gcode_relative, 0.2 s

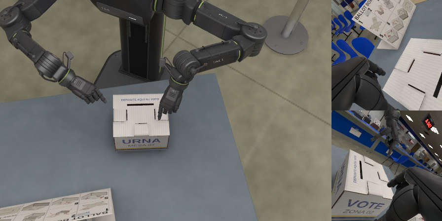R 497 67 209, -4 30 -95, 12 95 30, 54, tips 12 -7 104, 13 83 106, 5 37 63, -8 33 55, -18 33 50. L 442 313 226, -10 -7 -99, -99 6 9, 56, tips 12 7 104, 12 -86 105, 6 -37 62, -8 -34 55, -18 -33 50. Base. Camera 1065 474 1489, -43 -11 -90, -36 93 6

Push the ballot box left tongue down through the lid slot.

T2 G91 G1 X-1.9 Y-0.4 Z0.7 A0.0 B0.0 C0.0 S56.3
